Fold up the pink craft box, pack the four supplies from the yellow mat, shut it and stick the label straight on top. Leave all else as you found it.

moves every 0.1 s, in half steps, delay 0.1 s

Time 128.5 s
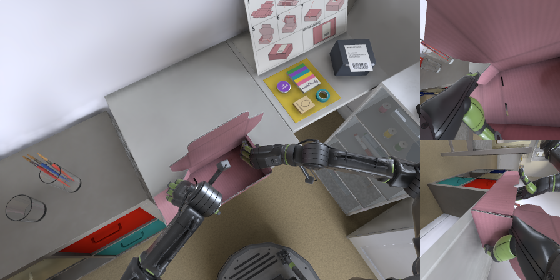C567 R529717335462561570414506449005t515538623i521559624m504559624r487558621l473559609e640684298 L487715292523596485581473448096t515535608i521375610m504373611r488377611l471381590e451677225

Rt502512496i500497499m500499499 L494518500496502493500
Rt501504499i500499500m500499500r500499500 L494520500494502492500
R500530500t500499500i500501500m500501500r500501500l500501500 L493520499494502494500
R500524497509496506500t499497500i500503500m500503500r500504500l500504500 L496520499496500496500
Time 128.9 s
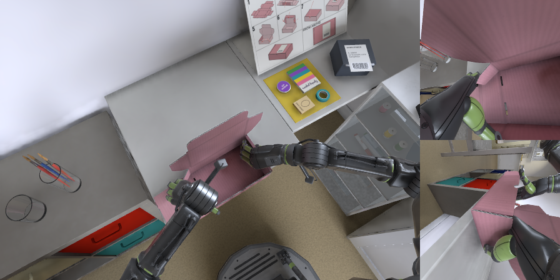C567 R529717335462561570414506449006t516538623i521559624m504559624r487558621l473559609e639684299 L487715292528595483579468448096t516535608i521374610m504373610r488377611l471381590e451678225

R501514496504498507500t498496500i500506500m500506500r500506500l500506500
R501502496502500507500t498480500i500518501m500517501r500516500l498518500
R501488496497500506500t499475499i500517501m500517501l500518500
R501472496497500506500t500480500m500513501r501512500
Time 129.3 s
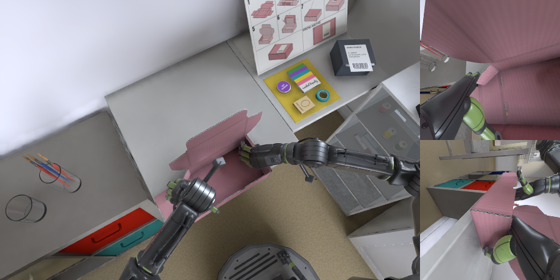C567 R529717334461564566415502447029t515526624i521570625m504570625r487568622l472571610e640682299 L487716293529594482579466448096t515535608i521375610m504374610r488377611l471381590e451678225

R501460493499500504500t500493500m500506500r500509500l501507499
R505452489i500502501r500506500
R508446486l500501500
R507444479496504499500
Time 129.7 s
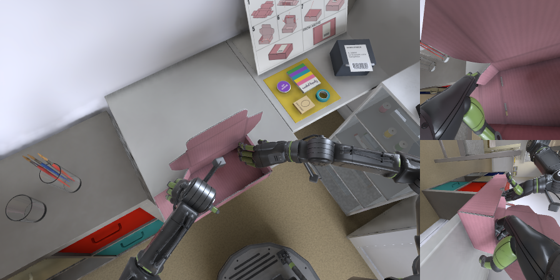C567 R530709332460564565415500447051t514513624i521579625m504579625r487579621l473582609e642679300 L487716293529594482578466448096t515535608i521374610m503374610r488377611l471381590e451678225

R504446476489510497500
R494464477476518493500
R483480478464528491500t501501500
R476492479457534489500
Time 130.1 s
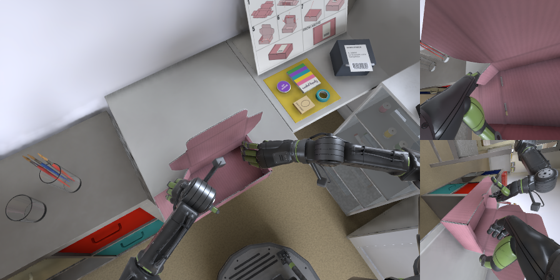C567 R531699327466571561411497454050t514514624i521579626m504579625r487580621l473582609e641677302 L487716293529594482579466448096t515535608i521374610m503374610r488377611l471381590e451678225

R474496481455536490500
R476498482452538490500
R476500482452538490500
R476502482452536490500
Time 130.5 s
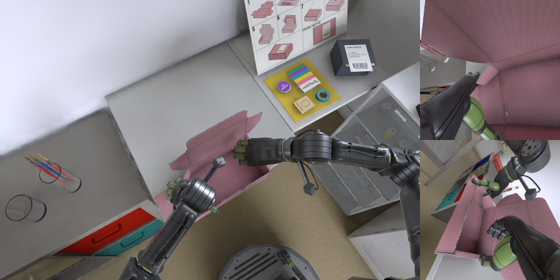C567 R527699322486591539402493481050t515514624i521579626m504579625r487580621l473582609e628680306 L487716293529594482578466448096t515535608i521375610m503374610r488377611l471381590e451678225

R477504483453534488500
R483516486462530491500
R487530490473522493500
R493552493484512496500
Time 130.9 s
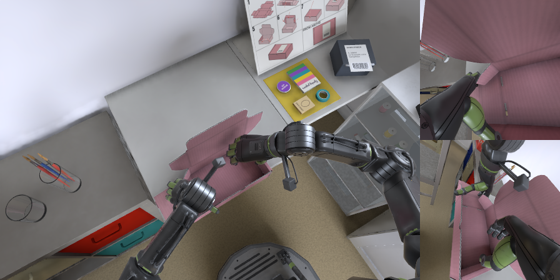C567 R523701318500600508400500509050t515514624i521579626m504579625r487580621l473582609e616682308 L487716293529594482578466448096t515535608i521375610m504374610r488377611l471381590e451678225

R496566496493506499500
R499564499
R500550500
R500536500
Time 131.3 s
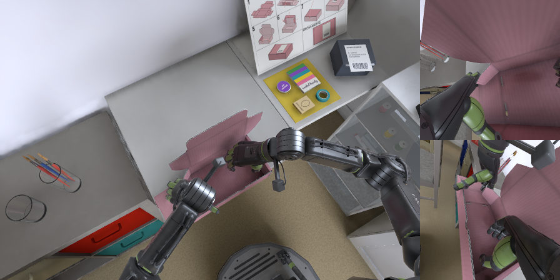C567 R522715316502600499401502515050t515514624i521579626m504579625r487580621l473582609e617688304 L487716293529594482578466448096t515535608i521375610m503374610r488377611l471381590e451678225

R500526500 L497518494t500496502
R499520499 L494510494t500499501
R500522500 L494500494t500501499i500499499m500499499r500499499l500499499
R503522500 L490486496t500502498i500498498r500498498l499498498e487480499
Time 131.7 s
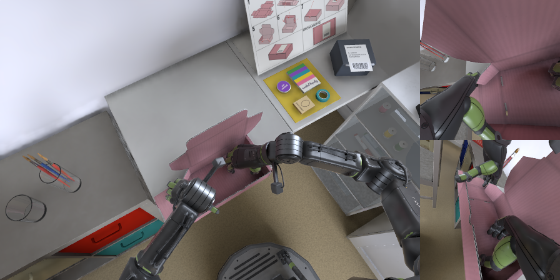C567 R522719316501600500401501515049t515514624i521577625m504579625r487580621l473582609e618689303 L486716292529594482578466448096t515536607i521375610m504374610r488377611l471381590e451678225

R504522499i499504501 L483474495t499502498e479464496
Ri499505501m501501501 L469474486i500498499m500498499r500493494l498495494e473470482
Ri499506501 L453480477t500495505i500503504m500503505r500505504l501505505
Rt500500501i499507501m501502501 L446486476501502499500t500487511i500510509m500509509r500510508l502510509
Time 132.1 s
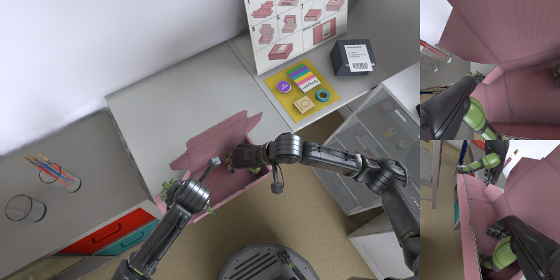C567 R522719317499600500401499514048t515514624i521576625m504578625r487580621l473582609e618690303 L481711290529594481578465448096t515537606i521372608m504372609r488373607l470378587e445672221

Ri499507501 L449488478503506500500i500512509m500511509r500511509l502509509
Ri499508501m500502501 L462494491507508501500t500489507i500513509m500512509r500511508l501511509
Ri499509500 L477496506513512501500t500493504i500513508m500512508r500512507l500510508
L485498513514514500500i500511506m500512506r500512505l500510507
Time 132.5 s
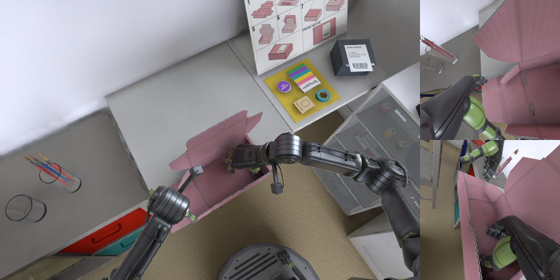C567 R522719316500600500401500515048t515515625i521576625m504579625r487580621l473582609e618689303 L472709286528594483576467444096t515525616i521384618m504383619r488384617l472388597e442670214

Ri499510500 L486498514514516500500t500496502i500513505m500513503r500513502l500511506
Ri500508501 L486498512514516500500t500495502i500512502m500513501r500511500
Rt500499500m500502502 L486500512516514501500t500492504i500508501m500512500r500512500l500506503
L488500513516514501500t500489505i500514501m500513501r500513500l500501501
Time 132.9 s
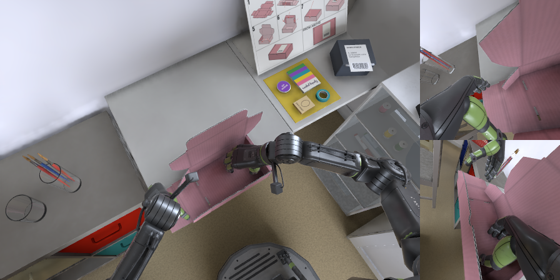C567 R522719316500600500401500514049t515515625i520579625m504579625r487580621l473582609e618689303 L469709289527596490569474433096t515518620i521399625m504399625r488401621l472402605e440670209

L488498513514516500500t500490504i500514501m500513501r500513500l500503502
L485498513514516500500t500489502i500513500m500512500r500512500l501508503
L485500513514514500500t500492501i500510500m500512500r500512500l501510503
L485498513516514498500t500489500i500510500m500511500r500505500l500510502
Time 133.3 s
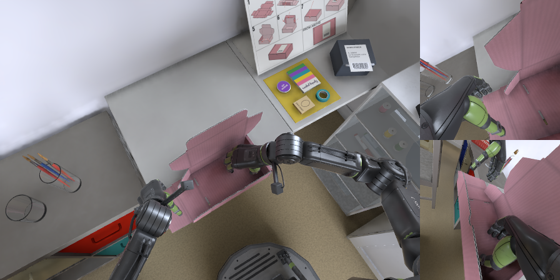C567 R522719317500600500401500515049t515515625i520579625m504579625r487580621l473582609e618690303 L465709293525597499560484421073t515505625i521417626m504416625r488418621l473408608e438671203

Rm499503501 L485498513517514500500t500490500i500505500m500505500r500505500l500513500
L486500512516514501500t500490500i500505500m500504500r500503500
Ri501507500 L489500512513514501500t500490500l500504500
L492498509508508500500t500490500l500501500
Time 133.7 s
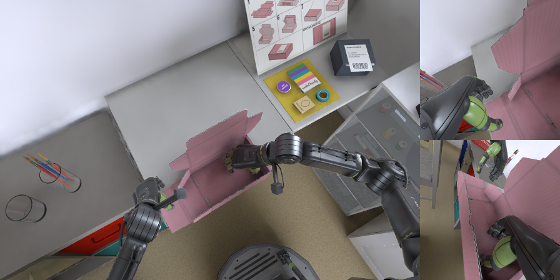C567 R522719316500600500401500515049t515515625i520579625m504579625r487580621l473582609e618690303 L462708296525596508551494414053t515493625i521424626m504424626r488424621l473422609e437671198

Rt500498499 Lt500490500
Ri501507501 Lt500498499i500502499m500501499
Lt500493499i500505499m500503499
Rt500500501m499504502 L501502504t500497500i500499500m500500499
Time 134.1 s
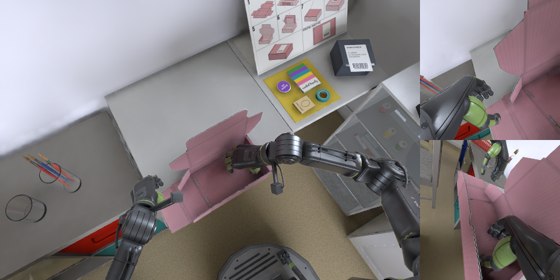C567 R522719316500600500401500515050t515514624i521580625m504579625r487580621l473582609e618690303 L461708296526596510549496413043t515484625i521426626m504426625r488425621l473423609e437671197

Rt500501501i501506501 L508514527503496497500t500497500i500498500m500499500
L516524546507492496500
L530524540506494497500i500499500m500499501
Rt500501500i501506500 L543520522503498500500
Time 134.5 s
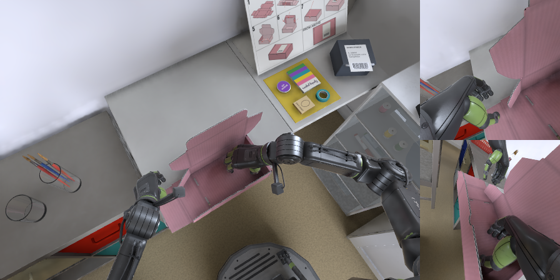C567 R522719317499600500401499515051t515513625i521580626m504580626r487580621l473582609e618690303 L463711302527595513551497414040t515481624i521426625m504426625r488425621l473423609e439674201

Rt500502500 L544512495503500503500e507510504
L542504474504500504500e500504489
L539500465504500507500
Rm499502501 L542502468504500510500
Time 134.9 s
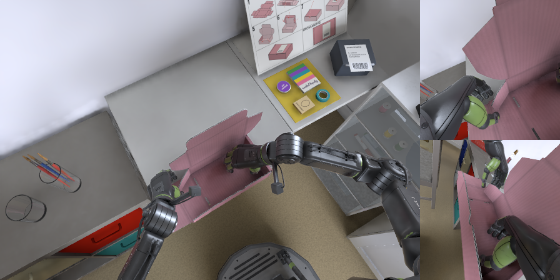C567 R522719317499600500401499515052t515513625i521580626m504580625r487580621l473582609e618689303 L472714302526595516552500415040t515481624i521425625m504425625r488425621l473423609e441677203

Rt500502499i501505500 L546502478506500511500
L551504488506500511500
Rt500503499 L551506499506500511500
Rm500502501 L550506509507500510500i500502500
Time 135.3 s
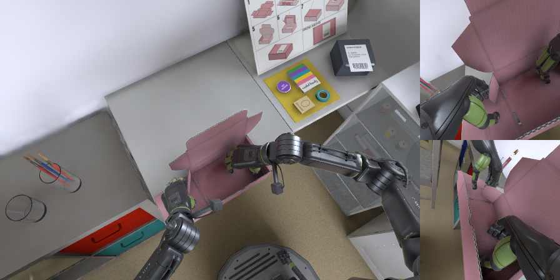C567 R522719317499600501401499515050t515514624i521580625m504580625r487580621l473582609e618689303 L481715297517596520552508415041t515481624i521424625m504425625r488425621l473423609e443681203

Ri501505501 L547508520507500510500i500503500
Rt500500501 L543510530506500511500
Rm500501502 L532508539506500511500e528510546
Rt500499501i500504501 L519504544506500511500
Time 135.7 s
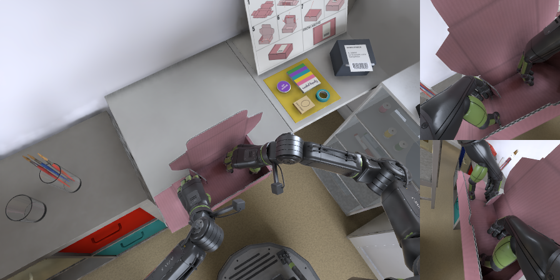C567 R522719317499600501401499515049t515516624i521580625m504580625r487580621l473582609e618690303 L491716301509596525552517416040t515481624i521426625m504425625r488425621l473423609e449686210

L512502537506500508500
Rt500498500 L508502527503500506500i500499500
L502502516
Rt500498500 Li500499500
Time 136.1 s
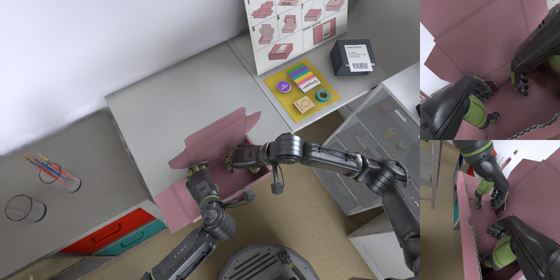C567 R522719317499600501401499515048t515516625i521579626m504580626r487580621l473582609e618689303 L494717308503596529551523417039t514481624i521427625m504427625r488425621l473423609e454687218

Rt500498500i500504500m500501501
Lm501497500
Rt500498500
Ri500504500 Lt501500501
Rt500497500m500501501 Lm501496500
L496500499497502497500t502500501
L481490479483510486500
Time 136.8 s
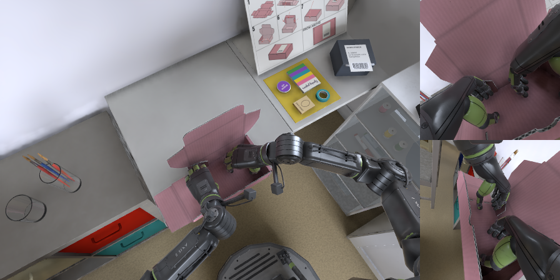C567 R522719317499600501401499515050t515515624i521580625m504580625r487580621l473582609e618689303 L494717309503596529551523417038t514480625i521426625m504427625r488425621l473423609e454687218

L462478455468516478500t501501500m500497500
Rm501501501 L444476437473520479500
Rt499497500 L436484428484524482500t499500499m499500500
Ri500504500 L434492422493526487500m499502500
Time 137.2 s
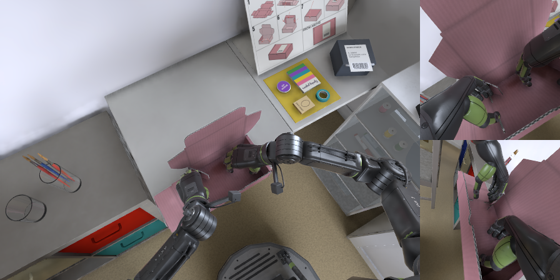C567 R521719317499600500401499515050t515515624i521579625m504579625r487580621l473582609e618689303 L488714300516598513544504410041t516481625i521426625m505423625r488425621l473423609e446681210

L443496423500524492500
L479500427503522494500
L516502435503518497500
Rt499498501 L542504462503512500500
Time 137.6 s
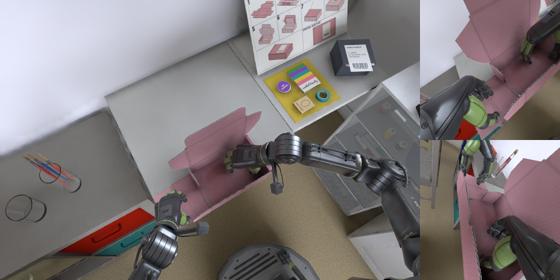C567 R521719317499600501401499515050t515514624i521579625m504579625r487580621l473582609e618689303 L478713283525597507526500404040t515480624i521426625m504425625r488425621l473423609e437673188

L548506493500508500500e503510514
L537506519497502503500e508516541
L518504536497494506500e512518551
Ri499503501 L499502547497488506500
